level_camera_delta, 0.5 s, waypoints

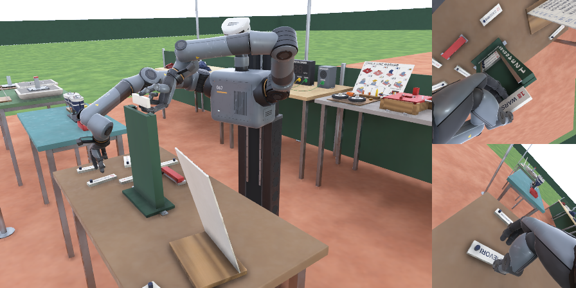R -503 547 1285, 6 100 -2, -54 4 84, 45, tips 17 16 124, 26 76 124, 6 78 125, -13 40 67. L -253 236 1123, -81 1 -58, 0 -100 -1, 27, tips 17 -25 124, 25 -68 125, 6 -69 124, -14 -43 56. Base. Camera 612, -1 34 94, 100 3 0

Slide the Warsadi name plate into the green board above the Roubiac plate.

R498508499503486506501t500500500i500500500m500500500r500500499 L500500500500500500485t501487497i499507498m500505499r500500500 B500500500
